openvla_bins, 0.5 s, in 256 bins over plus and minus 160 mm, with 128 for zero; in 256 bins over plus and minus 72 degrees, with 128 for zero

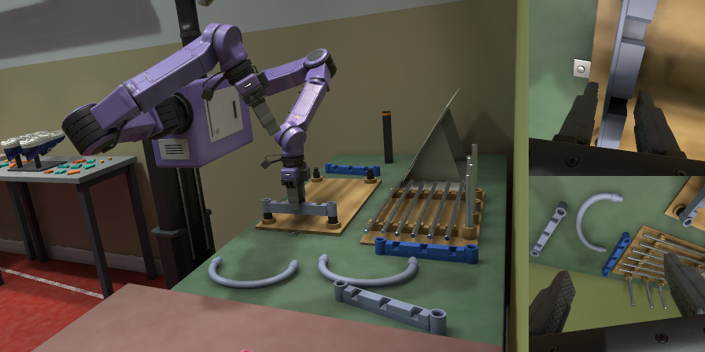R 12 -118 1060, 50 82 29, -13 -26 96, 94. L 102 85 1410, 12 95 27, 45 -30 84, 39. Base. Camera 543, -12 -95 -27

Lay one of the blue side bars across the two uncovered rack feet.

128 128 128 128 128 128 255 126 107 123 128 128 128 107 128 128 128
